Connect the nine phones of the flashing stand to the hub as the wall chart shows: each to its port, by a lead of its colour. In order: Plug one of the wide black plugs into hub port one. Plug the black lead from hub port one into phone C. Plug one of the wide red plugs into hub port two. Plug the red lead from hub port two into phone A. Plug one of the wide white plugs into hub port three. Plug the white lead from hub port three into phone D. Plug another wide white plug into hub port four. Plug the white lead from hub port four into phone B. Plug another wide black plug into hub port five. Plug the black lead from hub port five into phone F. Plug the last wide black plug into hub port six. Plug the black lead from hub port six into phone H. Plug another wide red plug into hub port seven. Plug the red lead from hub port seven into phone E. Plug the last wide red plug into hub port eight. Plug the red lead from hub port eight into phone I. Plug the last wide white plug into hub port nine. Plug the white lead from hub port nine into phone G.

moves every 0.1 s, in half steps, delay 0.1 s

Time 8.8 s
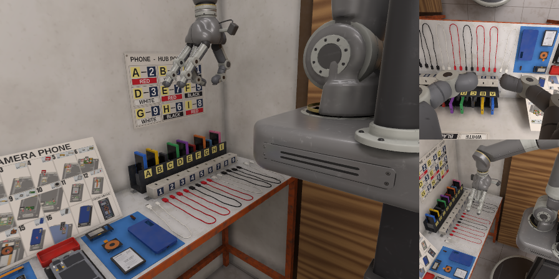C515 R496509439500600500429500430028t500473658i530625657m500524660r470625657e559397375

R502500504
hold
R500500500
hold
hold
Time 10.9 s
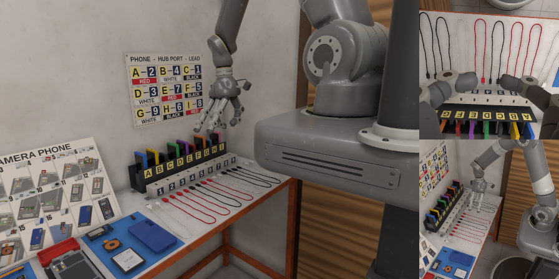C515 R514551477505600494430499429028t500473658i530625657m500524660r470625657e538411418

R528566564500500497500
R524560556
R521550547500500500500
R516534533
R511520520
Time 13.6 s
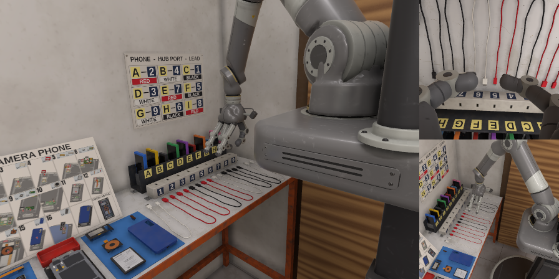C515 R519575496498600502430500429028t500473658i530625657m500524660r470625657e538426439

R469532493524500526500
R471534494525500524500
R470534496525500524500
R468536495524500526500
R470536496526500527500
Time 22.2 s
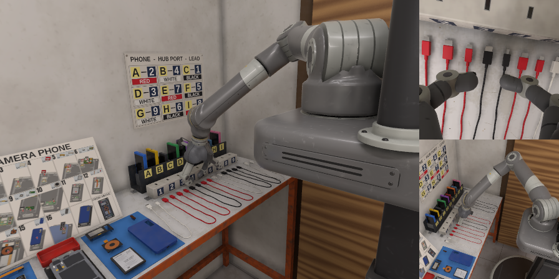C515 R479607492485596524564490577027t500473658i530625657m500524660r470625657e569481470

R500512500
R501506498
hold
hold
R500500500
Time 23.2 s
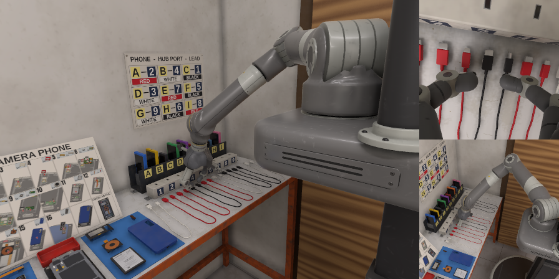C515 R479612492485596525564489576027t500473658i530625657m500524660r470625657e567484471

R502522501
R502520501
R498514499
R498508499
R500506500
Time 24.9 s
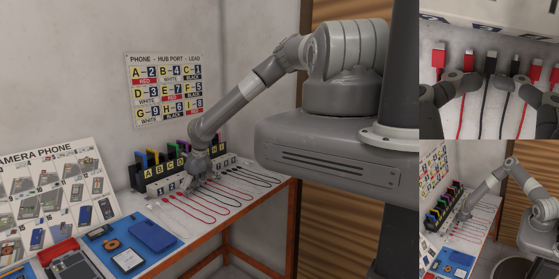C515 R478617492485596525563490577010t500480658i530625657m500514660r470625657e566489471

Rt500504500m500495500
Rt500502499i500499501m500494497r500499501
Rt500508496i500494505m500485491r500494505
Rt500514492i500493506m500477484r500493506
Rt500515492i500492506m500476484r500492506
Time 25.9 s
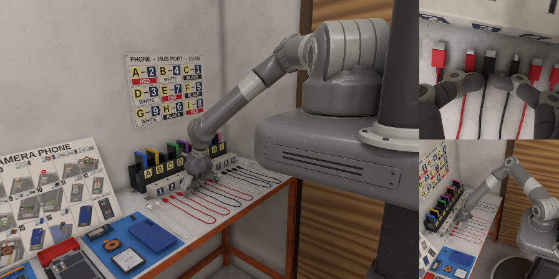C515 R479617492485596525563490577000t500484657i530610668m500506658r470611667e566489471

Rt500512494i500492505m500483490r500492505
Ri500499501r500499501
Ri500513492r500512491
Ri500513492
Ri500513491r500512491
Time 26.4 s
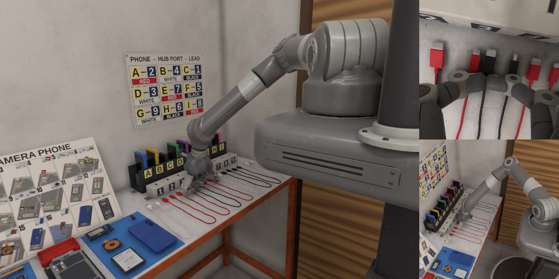C515 R479617492486596526563489577000t500486657i530611668m500504658r470614665e566489471

Ri500509493r500511491
Ri500509493r500507495
Ri500507494
Ri500504496
Ri500504496r500501499
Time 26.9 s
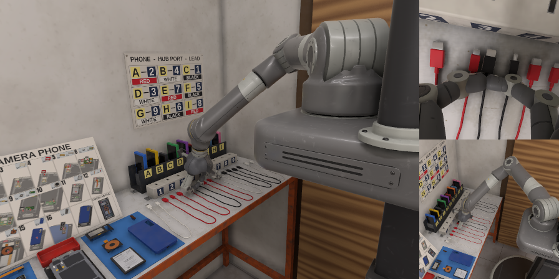C515 R479617492485596525563490577000t500486657i530623658m500504658r470626655e566489471

Ri500504496
hold
Rr500501499
Ri500504496
hold
R500496500
R500490500
R500480500
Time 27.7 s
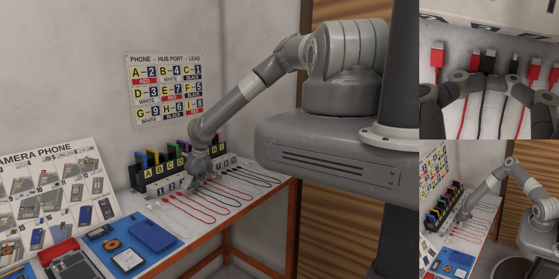C515 R479616492485596525563490577000t500486657i530626656m500504658r470627655e566489471

R500472500
R500466500e511478497
R500462500
R499470502
R498488499
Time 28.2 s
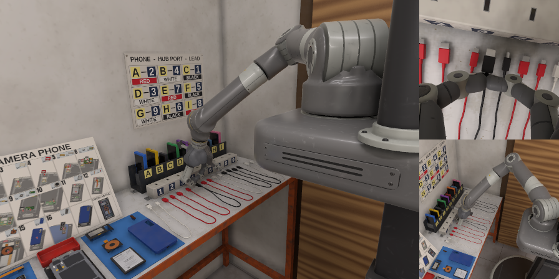C515 R479608492485596525563489577000t500486657i530626655m500504658r470627655e568483470

hold
Ri500502498
hold
hold
R500494500
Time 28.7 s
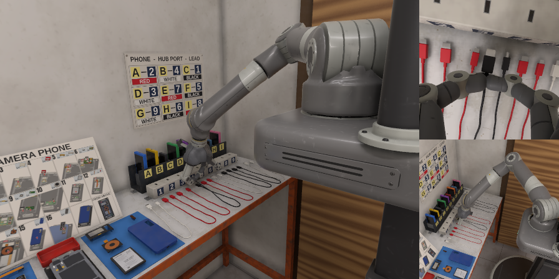C515 R479607492485596525563489577000t500486657i530627655m500504658r470627655e568482470

R500488500i500501499
R500476500
R501464498
R505448496e517462491
R506434494e523454488
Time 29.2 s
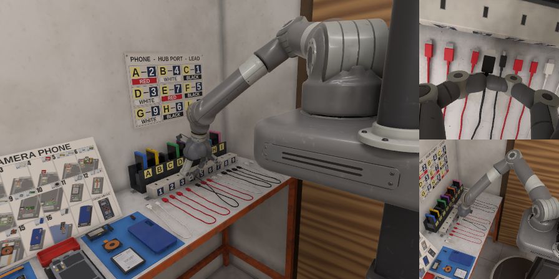C515 R479601492485596525563489577000t500486657i530627655m500504658r470627655e568477469

R508426495e516444484
R507424492e516440481
R505432491e516448481
R506442494e515458483
R505458496
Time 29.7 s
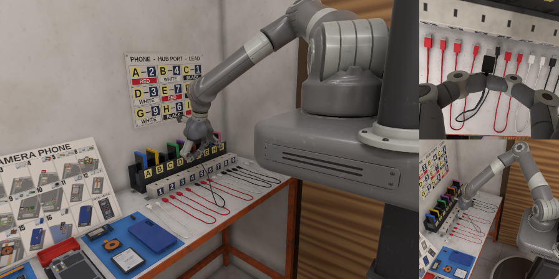C515 R481581490485595526563489577000t500486657i530627655m500504658r470627655e574463465

R502474497
R501490498
hold
hold
hold
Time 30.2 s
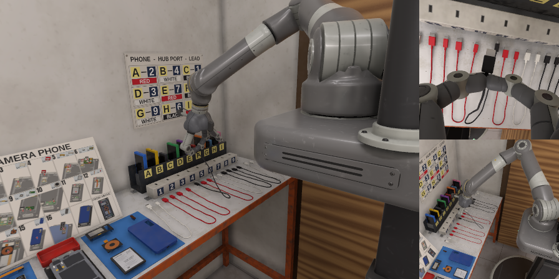C515 R481576489485596525563489577000t500486657i530627655m500504658r470627655e575458463

hold
hold
hold
R500496500500496500500
R500490500501492498500
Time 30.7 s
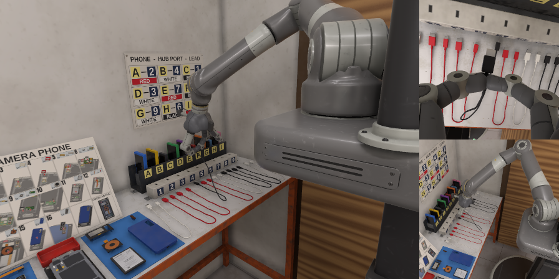C515 R481576489485596525563489577000t500486657i530627655m500504658r470627655e575458463

R500484500502486497500
R500478500503478495500
R499474502504472493500
R499470502504470493500e512494496
R500470500504468493500e515496495
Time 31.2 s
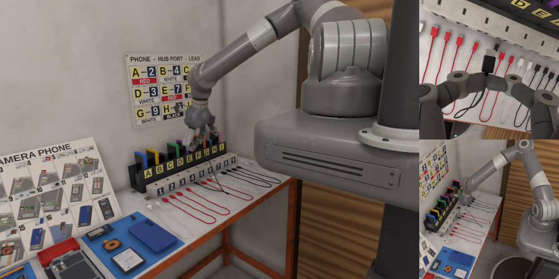C515 R481570490484596525545484588000t500486657i530627655m500504658r470627655e577455461

R502472501505468491500e515496495
R499472502505468491500
R499472502504468493500
R502474501504468493500
R502474501505468491500
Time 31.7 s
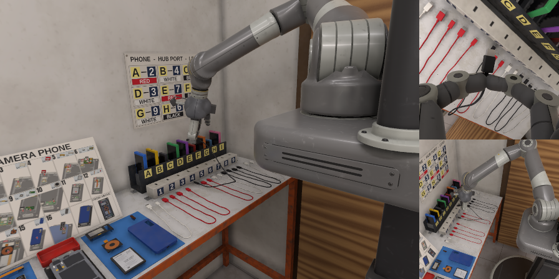C515 R481562490483596525515478596000t500486657i530627655m500504658r470627655e581454460

R499474502505468491500
R497474501505468491500e510504499
R500476500505468491500
R501476503504468493500
R499478502504470493500
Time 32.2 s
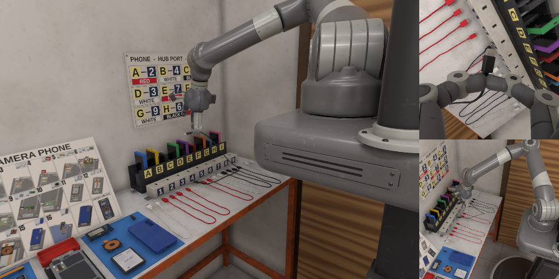C515 R481555490483596524481473594000t500486657i530627655m500504658r470627655e584454459

R500478500505468491500
R500478500505468491500
R500478500504468493500e511508502
R499478502504468493500e512512503
R499480502506468494500
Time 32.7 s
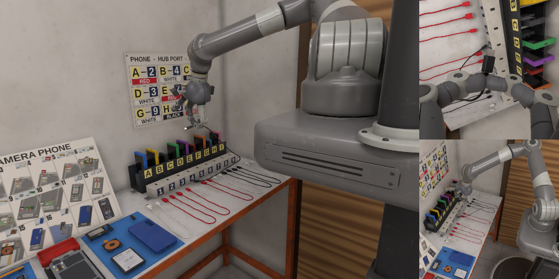C515 R481549490483596523451471582000t500486657i530627655m500504658r470627655e586454459

R500480500507468492500
R500478500505468491500
R499480502505470491500
R499482502506470494500
R499482502506468494500e510514503
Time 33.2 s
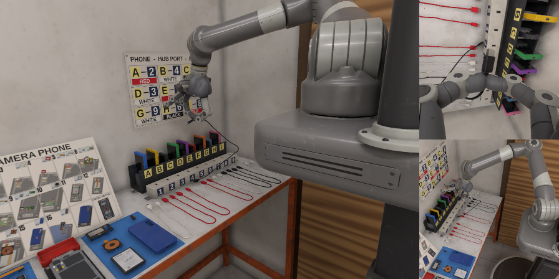C515 R481543491482596523426471561000t500486657i530627655m500504658r470627655e588455459

R502480501505468491500e507514504
R500482500505468491500
R497484501506468494500
R499484502506468494500
R500482500507468492500
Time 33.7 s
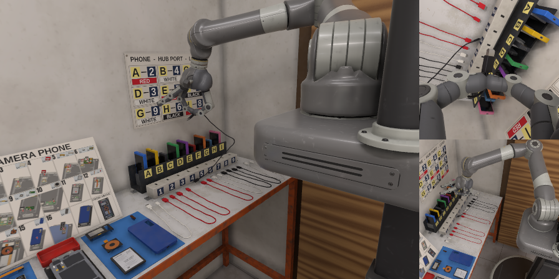C515 R481538491481596523409474533000t500486657i530627655m500504658r470627655e591459459

R500484500507468492500
R500484500504468493500
R501484503505468491500e504514505
R501486503507470492500
R497486501506470494500
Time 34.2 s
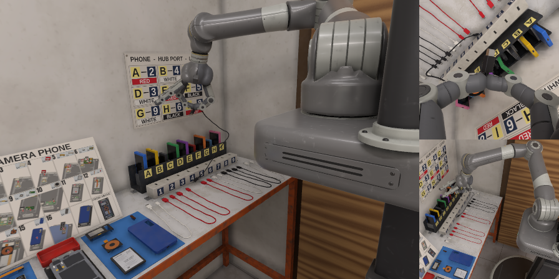C515 R481533491481596522402480501000t500486657i530627655m500504658r470627655e592462460

R500486500507468492500
R500486500507468492500
R500486500506468494500e501520505
R500488500504470493500e501546514
R499490502504472493500e493588526
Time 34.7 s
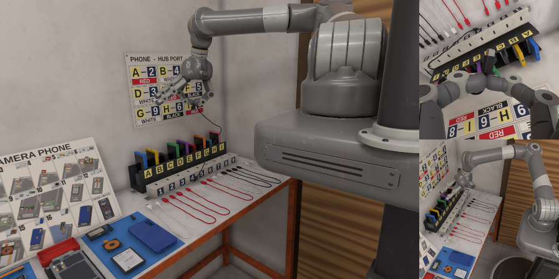C515 R481529491480596522406487469000t500486657i530627655m500504658r470627655e592465461

R497492501506474494500e484618530
R497494501506474494500e473628526
R498494499507472492500
R498492499507472492500e451616512
R499486502507472492500t500512492e446604508
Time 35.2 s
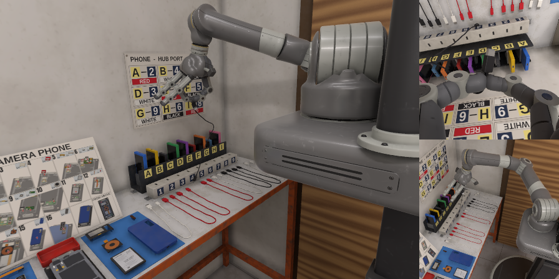C515 R481527491479596521417494444000t500486658i530627655m500504658r470627655e588494467

R500480504506476494500e451562503
R501476503506484494500e467522504
R500484500
R498494499501498498500
hold
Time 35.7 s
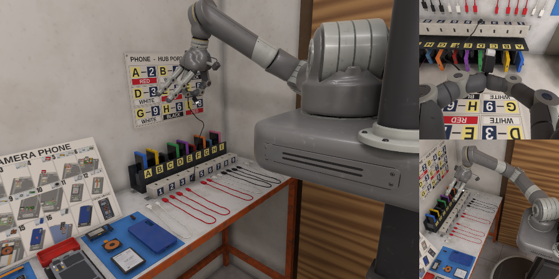C515 R481522492479595521427499431000t500486658i530627655m500504658r470627655e578510469

hold
hold
R503470502501498498500
R505438503501496498500e499450506
R508422502
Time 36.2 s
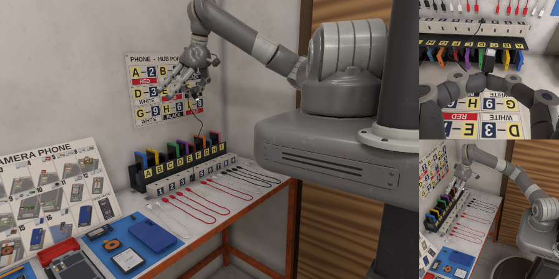C515 R481517492480596521428500430000t500486658i530627655m500504658r470627655e578507469

R506422501
R506428501
R506440501e498452499
R505458503
R501474503
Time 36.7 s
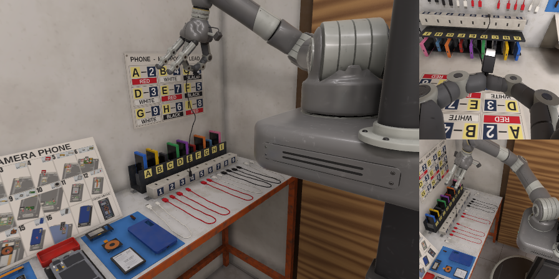C515 R483498493479596521429500430000t500486658i530627655m500504658r470627655e578489470

R500486500
R500496500
hold
hold
hold
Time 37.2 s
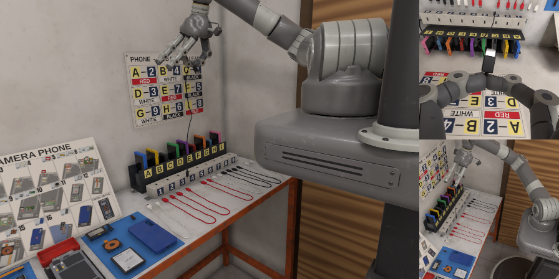C515 R483496493480596521429500430000t500486658i530627655m500504658r470627655e578486469

hold
hold
hold
hold
hold
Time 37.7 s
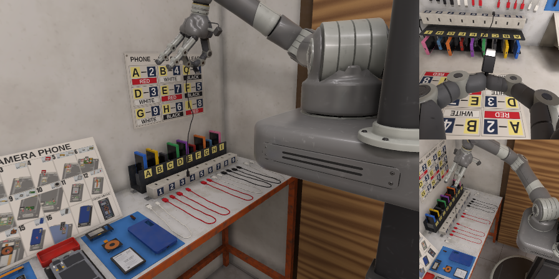C515 R483496493480596521429500430000t500486658i530627655m500504658r470627655e578486469

hold
hold
hold
hold
hold
